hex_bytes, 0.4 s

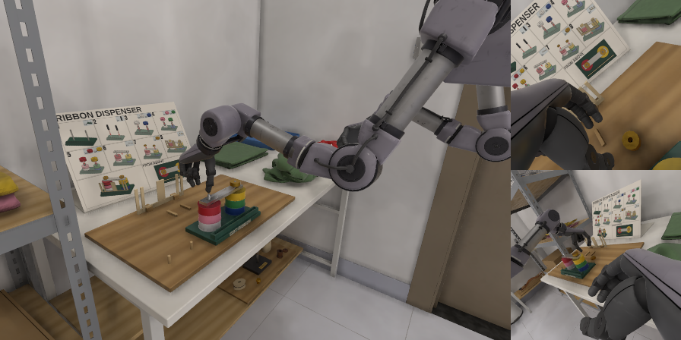R 322 262 911, -22 50 -84, -97 0 25, 29, tips 15 25 125, 22 69 126, 5 69 125, -13 70 122, -33 70 109. L -142 343 780, 0 100 0, 71 0 -70, 43, tips 15 -18 124, 23 -76 126, 5 -76 125, -11 -40 66, -27 -38 60. Base. Camera 437, 1 35 94, 100 -3 0

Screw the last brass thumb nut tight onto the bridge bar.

800800800800800800B1880080080080080080080080080080080080080080080086A7F78D78008008008C3800800800800800800800800800800800800800800800800800800
